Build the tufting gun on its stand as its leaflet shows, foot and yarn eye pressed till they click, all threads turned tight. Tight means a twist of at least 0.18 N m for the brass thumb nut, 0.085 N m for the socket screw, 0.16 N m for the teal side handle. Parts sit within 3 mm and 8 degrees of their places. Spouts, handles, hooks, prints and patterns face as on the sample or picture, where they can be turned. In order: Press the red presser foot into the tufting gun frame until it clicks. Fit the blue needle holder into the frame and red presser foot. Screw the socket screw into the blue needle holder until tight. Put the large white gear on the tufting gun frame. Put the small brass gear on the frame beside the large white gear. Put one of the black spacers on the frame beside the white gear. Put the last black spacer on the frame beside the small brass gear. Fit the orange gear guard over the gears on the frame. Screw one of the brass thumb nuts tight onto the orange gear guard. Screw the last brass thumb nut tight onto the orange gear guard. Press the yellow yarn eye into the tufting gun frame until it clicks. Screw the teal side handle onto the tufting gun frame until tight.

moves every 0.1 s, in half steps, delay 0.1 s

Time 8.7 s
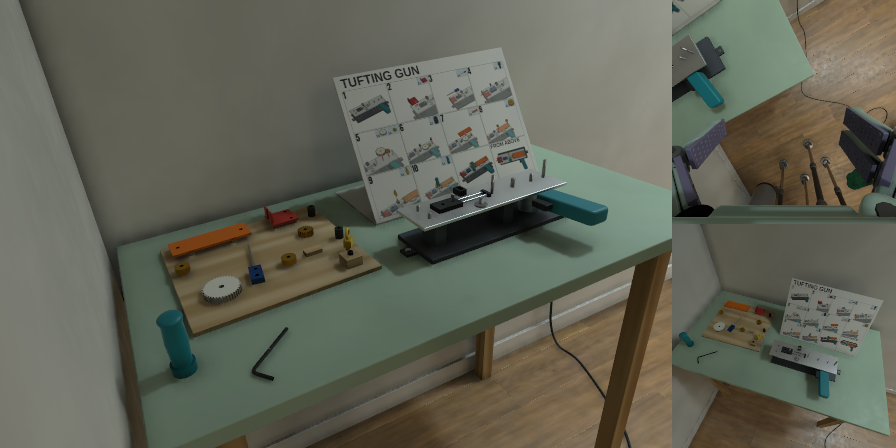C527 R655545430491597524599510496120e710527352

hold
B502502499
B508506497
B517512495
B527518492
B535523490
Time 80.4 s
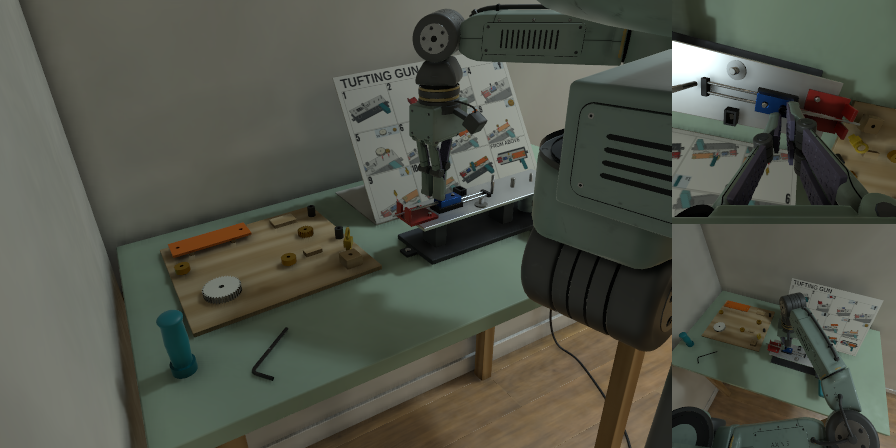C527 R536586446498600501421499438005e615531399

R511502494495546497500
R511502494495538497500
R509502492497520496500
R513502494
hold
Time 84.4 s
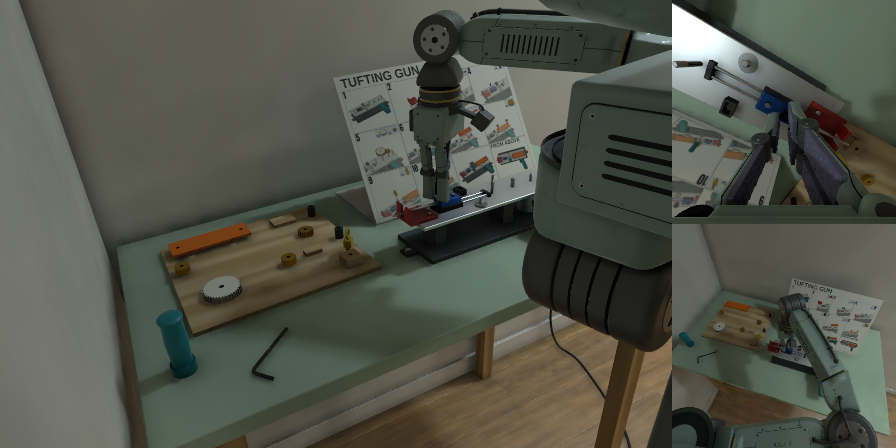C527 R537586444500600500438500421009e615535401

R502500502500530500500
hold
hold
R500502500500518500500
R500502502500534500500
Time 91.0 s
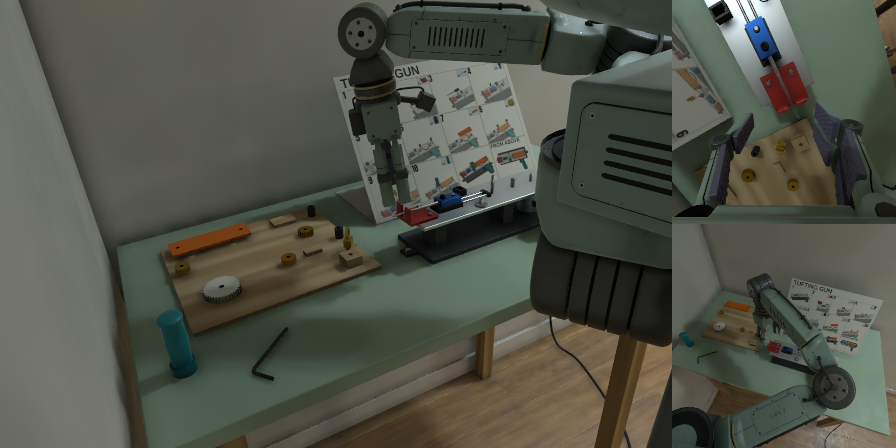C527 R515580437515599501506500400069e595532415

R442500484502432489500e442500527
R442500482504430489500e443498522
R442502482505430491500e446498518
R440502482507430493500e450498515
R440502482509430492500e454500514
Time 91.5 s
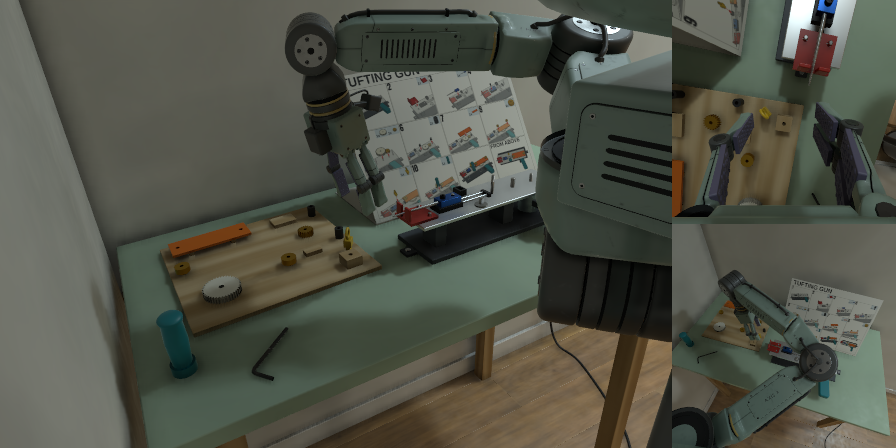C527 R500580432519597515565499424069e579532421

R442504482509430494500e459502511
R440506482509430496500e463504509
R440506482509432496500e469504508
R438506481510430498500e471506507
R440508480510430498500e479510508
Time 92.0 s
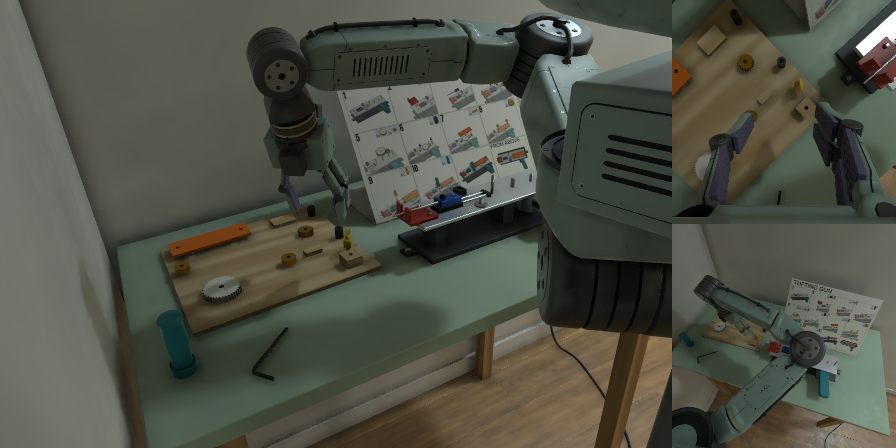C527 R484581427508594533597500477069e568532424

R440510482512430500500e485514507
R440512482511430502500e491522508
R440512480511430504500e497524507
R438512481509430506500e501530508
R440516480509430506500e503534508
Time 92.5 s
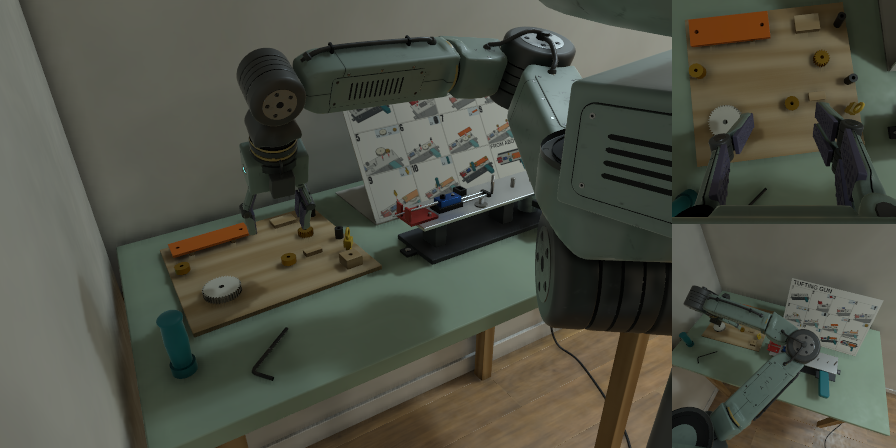C527 R468584422483590540592499540069e564536426

R438520481509430506500e506540509
R437524479508430509500e508548509
R439530478506430511500e512556508
R444534480506434511500
R452538484504444509500
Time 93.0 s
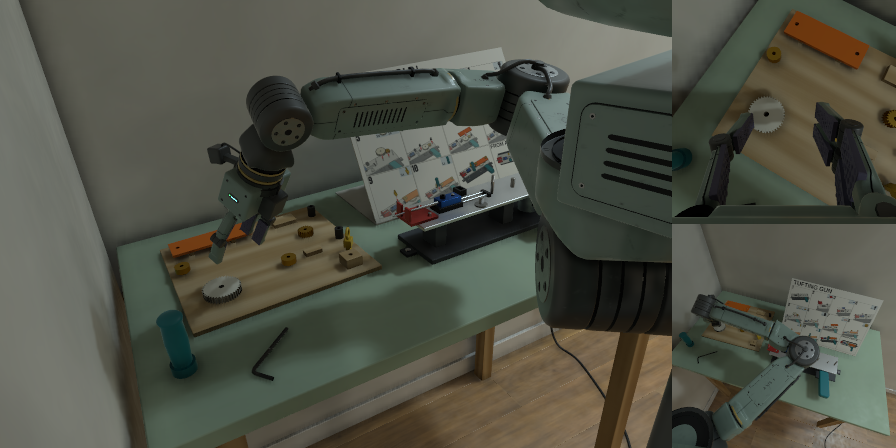C527 R452590417455585527551500586069e565547428

R465538488501458506500
R481534493501476504500
R491526497500488502500
R498518498
R498512500
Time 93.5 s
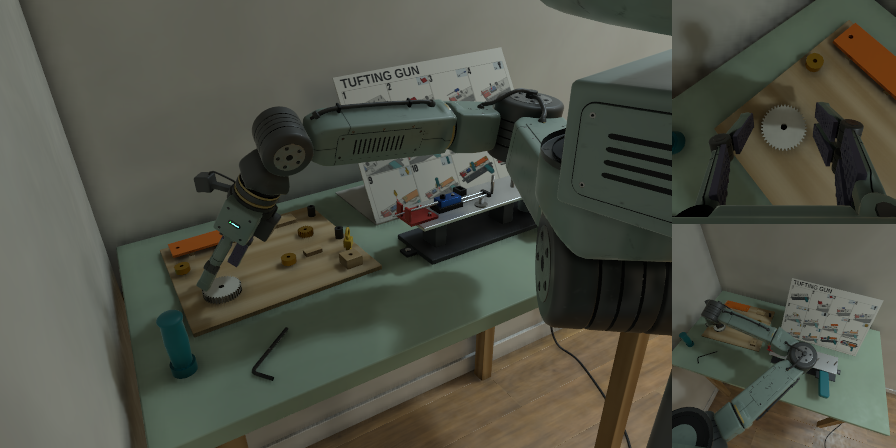C527 R445599414446583514525500597069e565557429

hold
hold
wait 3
R502500502
hold
hold
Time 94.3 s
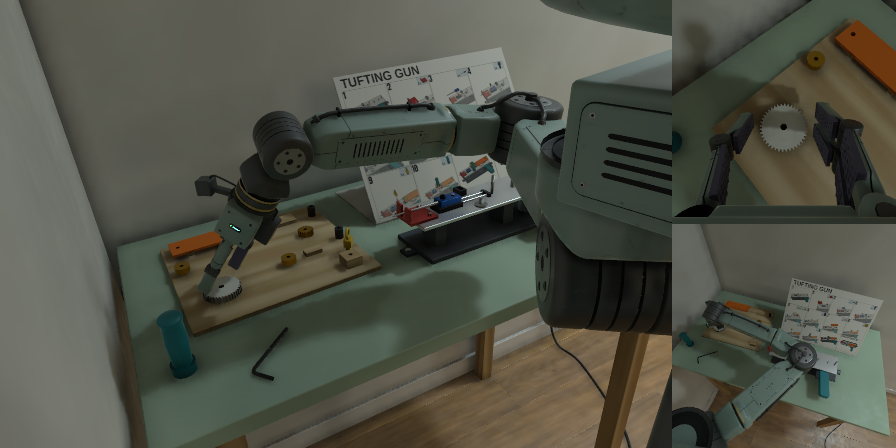C527 R445600414446583514525500597069e565558429

hold
R500510498
R500518498
R500522498
R500518500
R502510500498500502500
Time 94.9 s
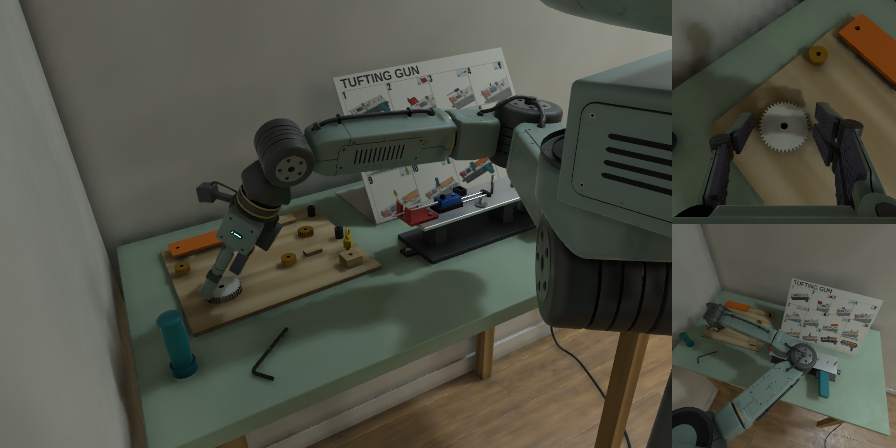C527 R445603414446583514525500597069e565560429

hold
R500500500500500500500
R498500500500500500460
R500500500500500500460
R500500500500500500460
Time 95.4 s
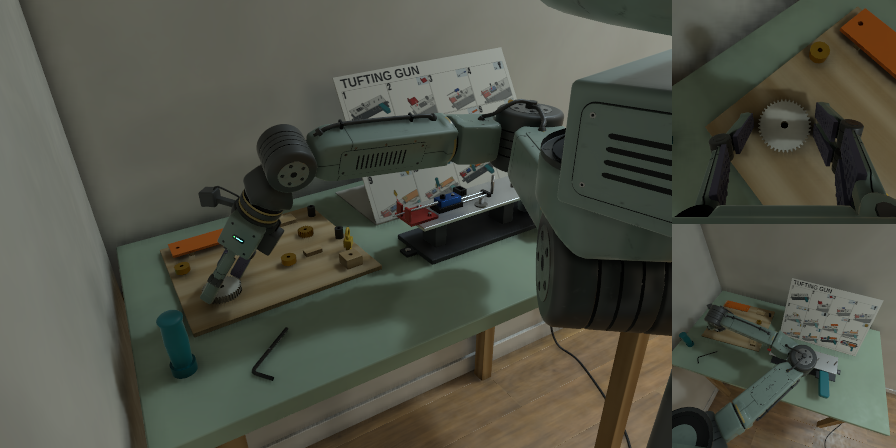C527 R445604414445583514525501597069e566561429

R500500500500500500460
R500502500500500500460
R500502500500500500490
R500502500500500500490
R500502500500500500490
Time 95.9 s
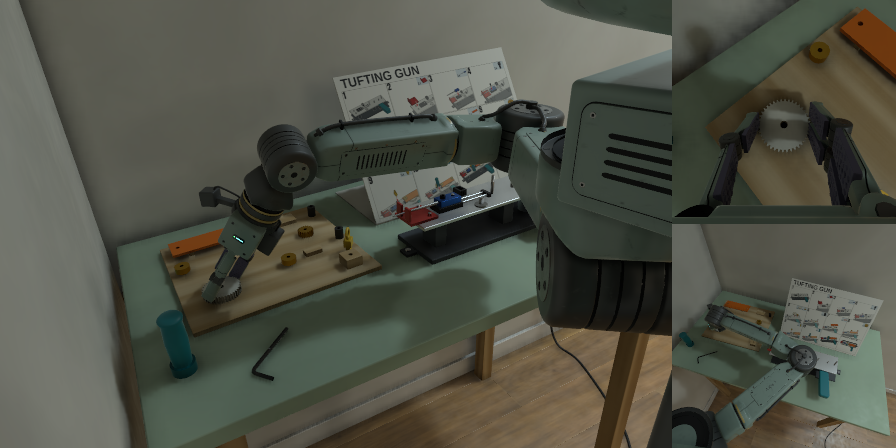C527 R445604414445582514525501597056e566562429

hold
hold
hold
hold
R500482502
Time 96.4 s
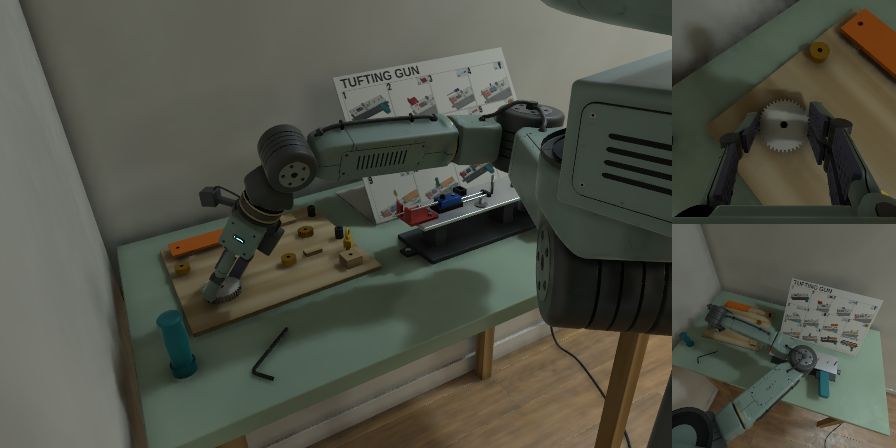C527 R445604414445582514525501597056e566562429

R505458503
R520430509500508498500e514454498
R539418515500516498500e529442493
R561416526500526500500
R579428533500534500500
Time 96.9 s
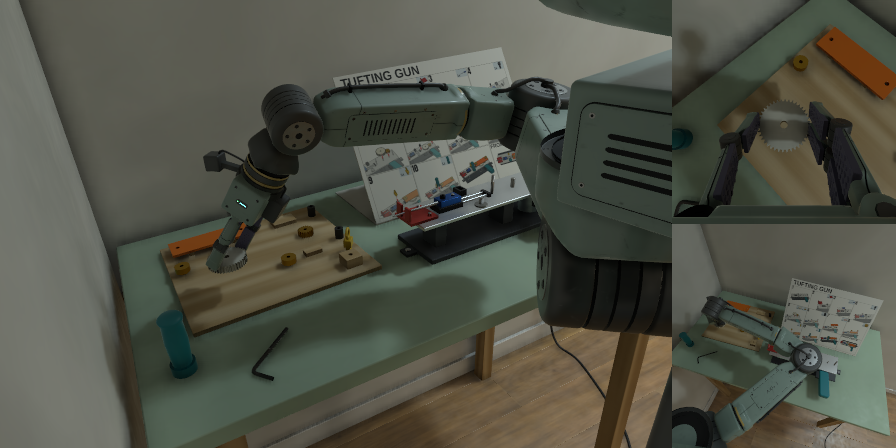C527 R451589417447583518533501594056e569553428

R590442539500538498500
R597452542500542498500
R605460542500544498500e577468466
R607468542500544498500e579472462
R607474540500544498500e574476458
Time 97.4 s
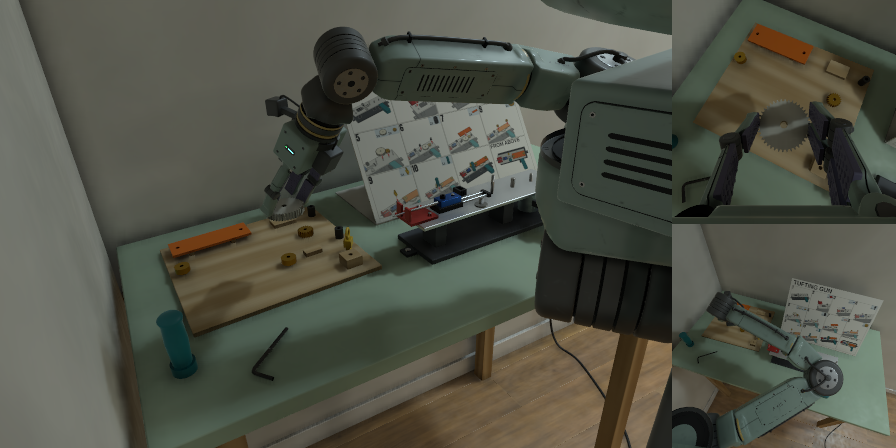C527 R476575427457583536564500577056e587544422

R607480542500546498500e570482457
R611484543498548498500e569488455
R613486541498546500500e566488450
R613490541500548500500
R613492539502548498500
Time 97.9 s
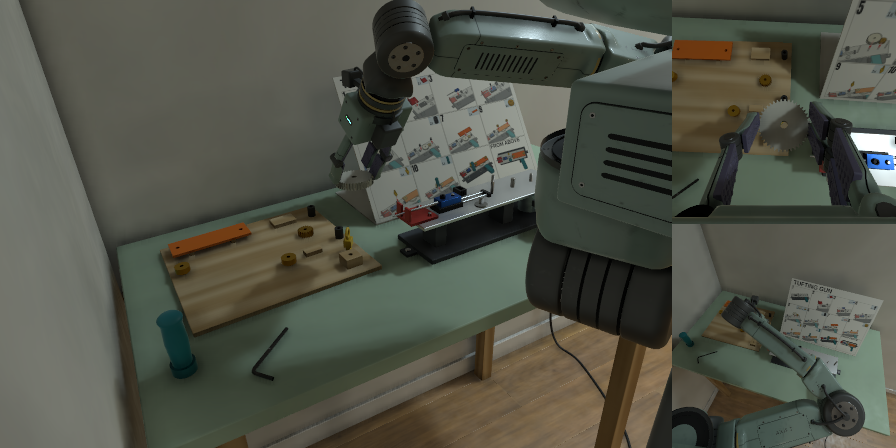C527 R504570438474583549589501545056e606540410

R613498539500546498500
R614500539500546498500e552498448
R616502538500548500500e547494445
R614504537502548500500
R612510535502546500500
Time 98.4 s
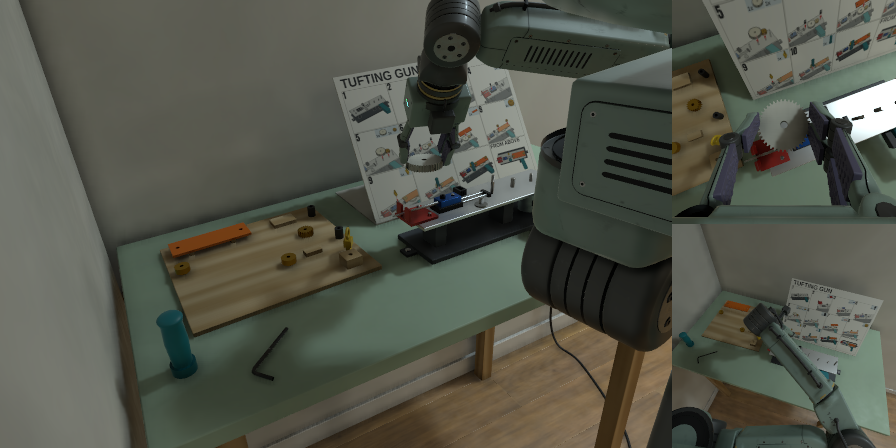C527 R534570448497583555600501504056e621540396

R614514535502546498500
R610518533502544498500e529502458
R605524530502544498500e524502463
R594528526500538500500e517506471
R573528520500530500500
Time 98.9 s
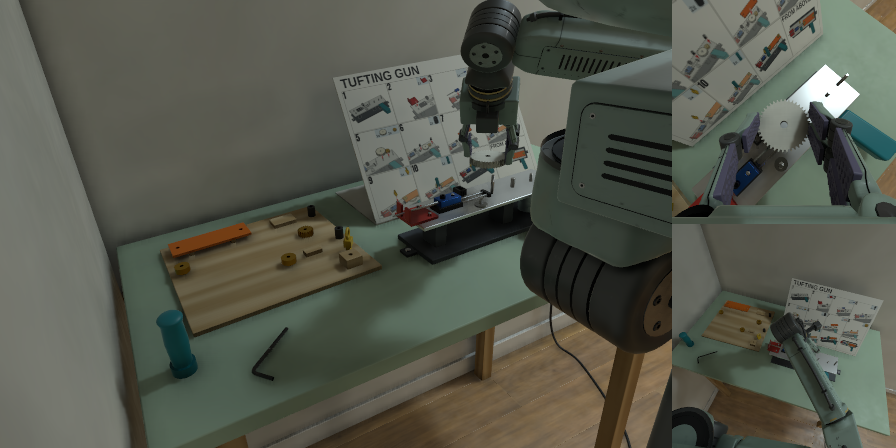C527 R563575457520583553593501464056e629542385

R549526514502520498500
R530524509502512498500
R517520505500506500500
R509516503500504500500
R502512500
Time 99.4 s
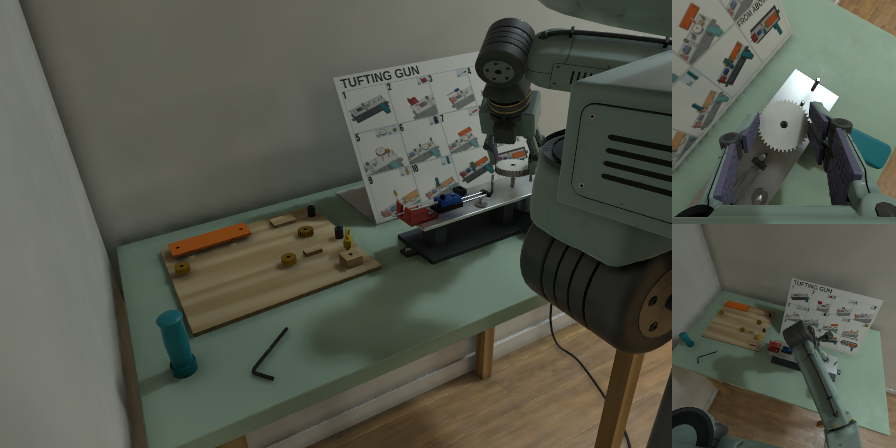C527 R573581460527583549588500452056e632545382

R500508500
R500504500
hold
hold
R500502500
R500504498
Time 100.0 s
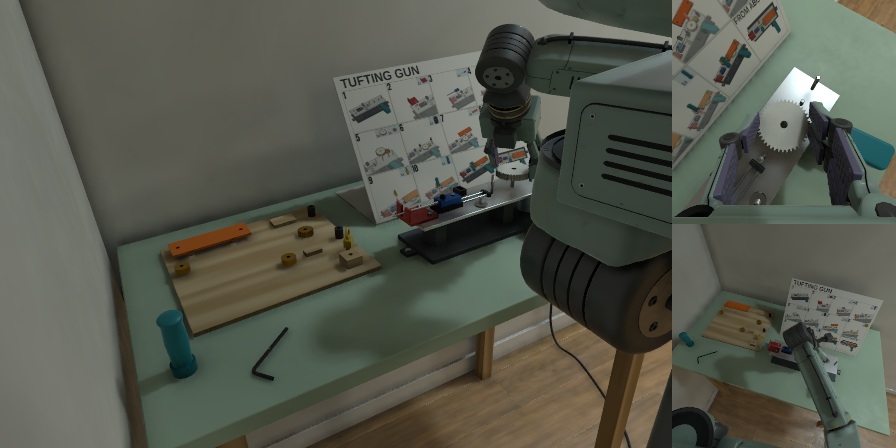C527 R573583460527582550587500451056e632546382

R500506498
R500508500
R500510500
R500510500
R500510500
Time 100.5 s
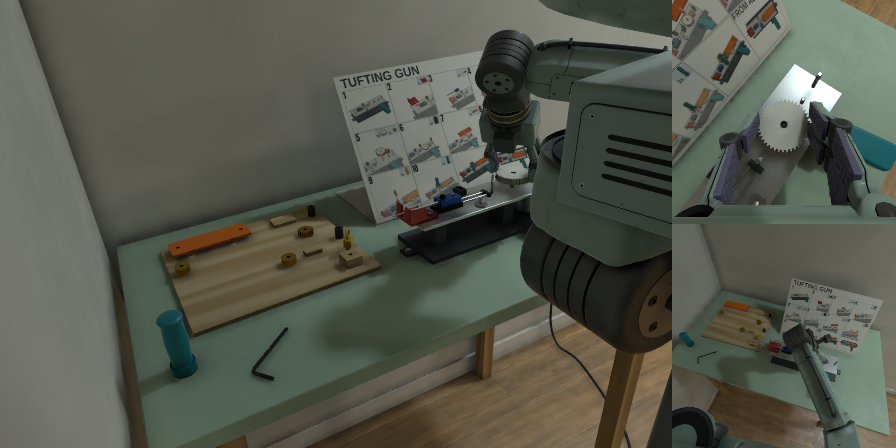C527 R573585459527582550587500451056e632546382

R500512500
R500512500
R500510500
R500508500
R500510500
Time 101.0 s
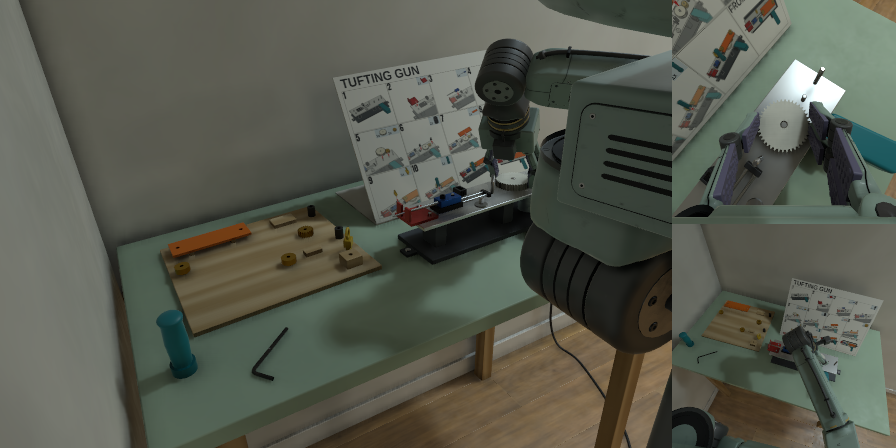C527 R573588459527582550587500451056e632548382

R500508500
hold
hold
R500502500500500500510
hold
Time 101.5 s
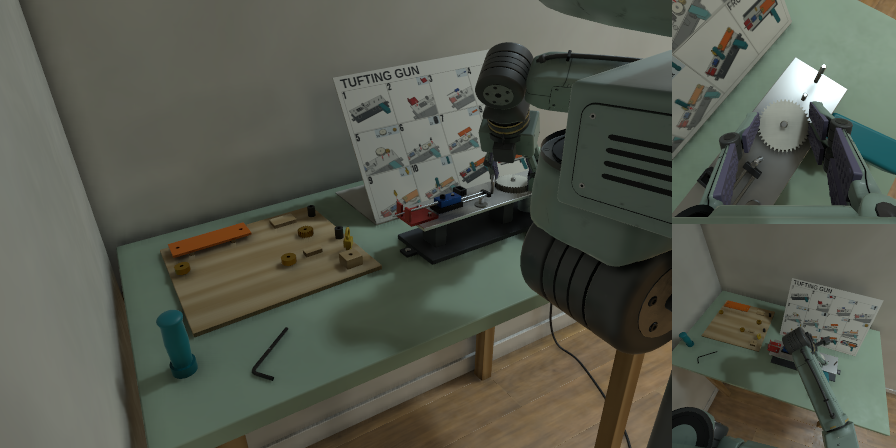C527 R573589459527582550587501451056e633549382

hold
hold
R498492500
R498476500
R486462499500496500500
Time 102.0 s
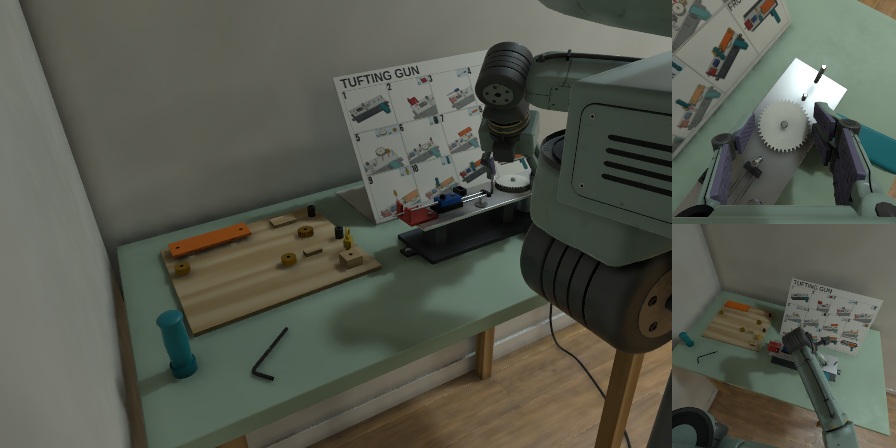C527 R573588459527582550587501451066e633549382

R461456499500488500500e485470517
R437460499500482500471
R419468500500476500500
R411478500500474500500
R411486500500474500500
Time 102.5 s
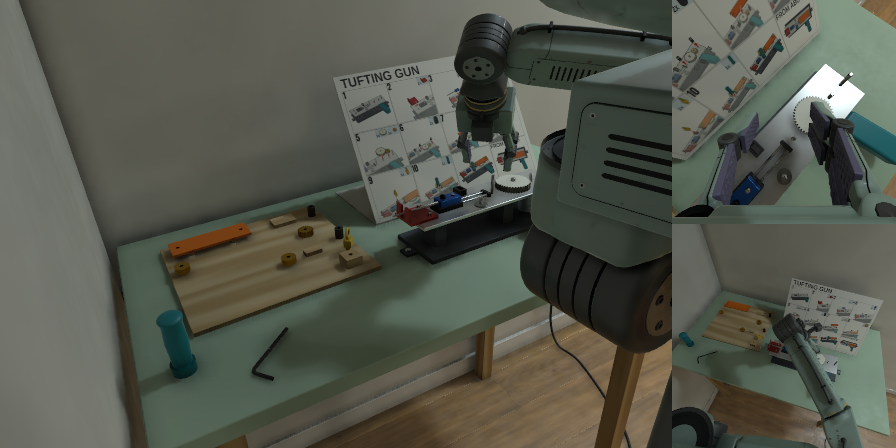C527 R558578459520582553594500465054e628543388

R407490500500472500500
R398494500500468500500e458490548
R388498500500466500500e449490554
R384502498500466500500e447492554
R384506498500464502500
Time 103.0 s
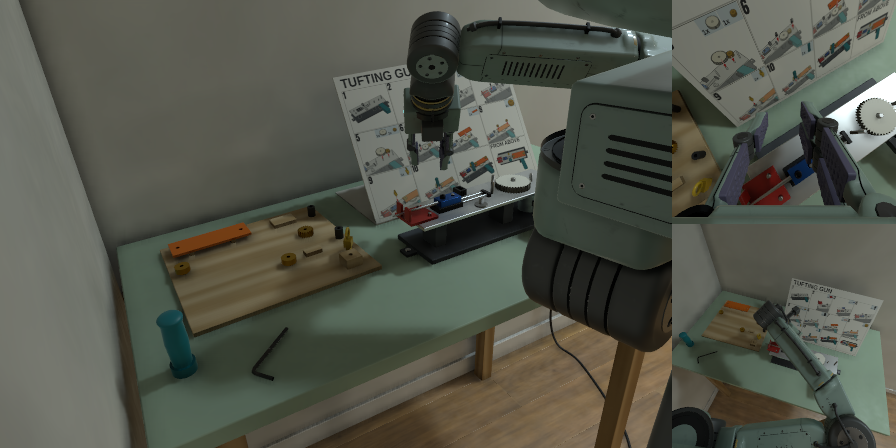C527 R531576459505582556600500492037e617540401

R390510499500466502500
R388516500502466502500
R386522498502466500500
R392526497500468500500e440510541
R394532496500468502500e440514537
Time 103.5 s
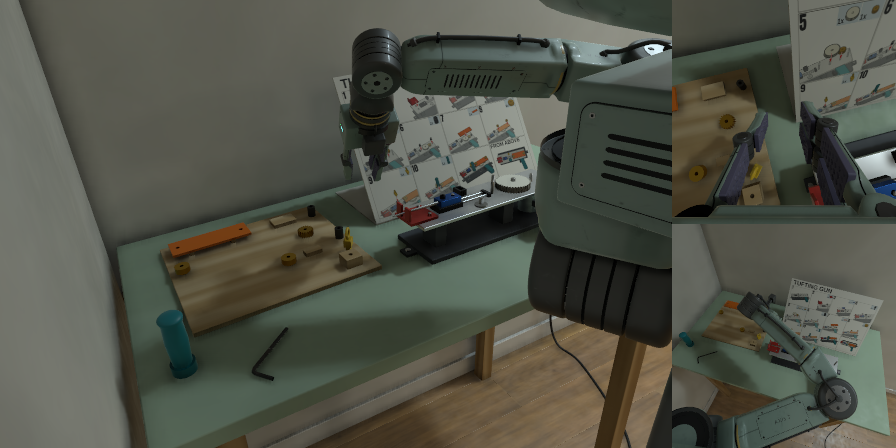C527 R502580458488582556598499522037e600542414

R398542500500468502500
R409554500500472502500
R429558500502478502500
R455554498502486502500
R477542498500492502500
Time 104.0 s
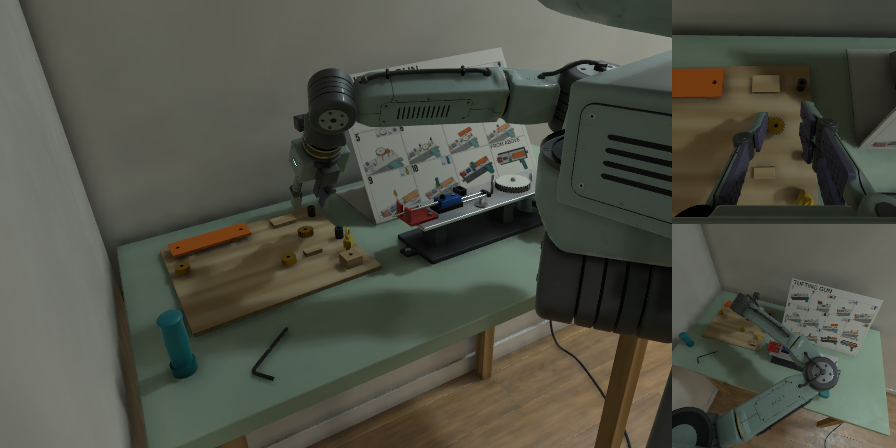C527 R479592457475582552589500545037e585548423

R490532500
R496522501500498500500
R500516500
R500508500
hold
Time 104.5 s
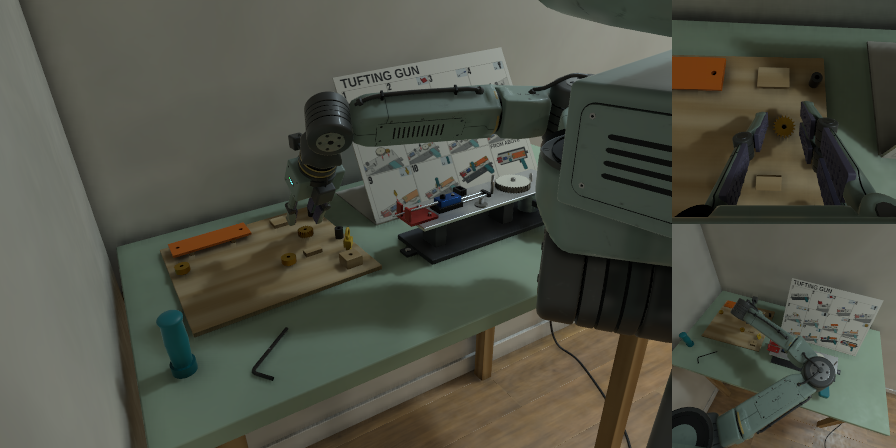C527 R476599457473582551588500547037e583553424

hold
R500510500
R500518500
R500522500
R500518500
hold
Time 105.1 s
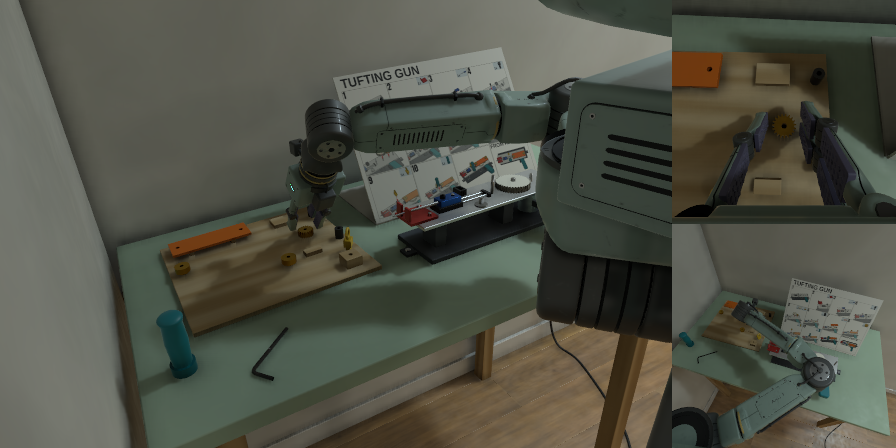C527 R476602457473582551588500547037e583554424

hold
hold
R500500500500500500463
R500502500
hold
hold
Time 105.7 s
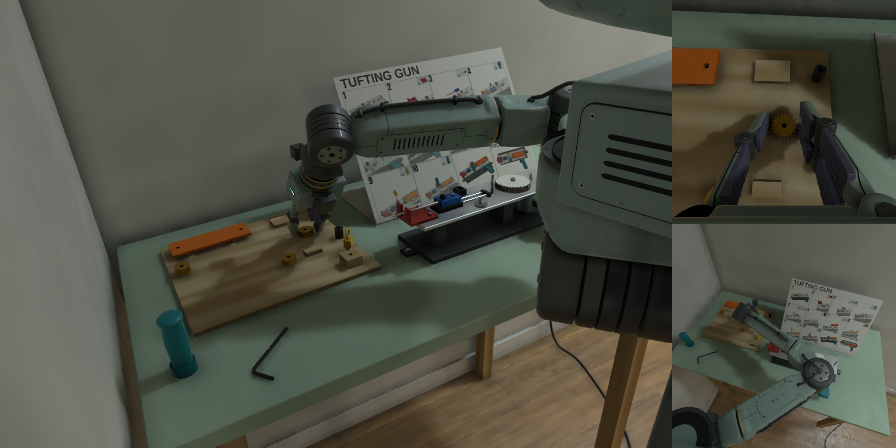C527 R476604457473582551588500547033e583555425

hold
hold
hold
hold
hold
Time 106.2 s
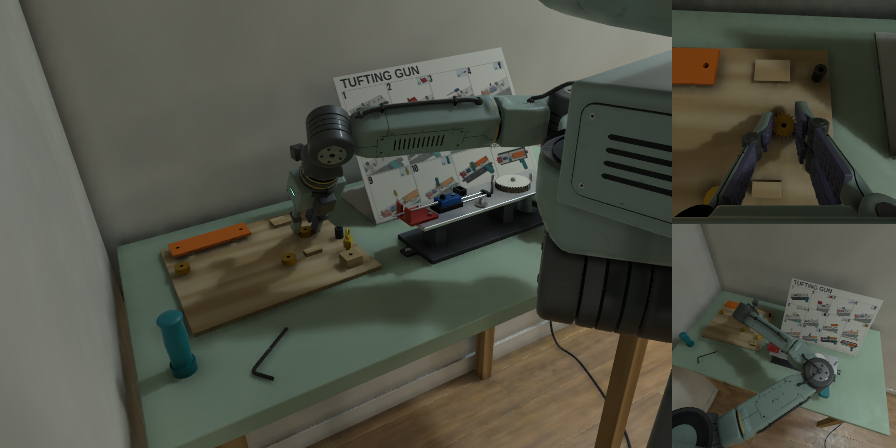C527 R476604457473582551588500547024e583555425

hold
hold
hold
R502482500
R508460501e505470495
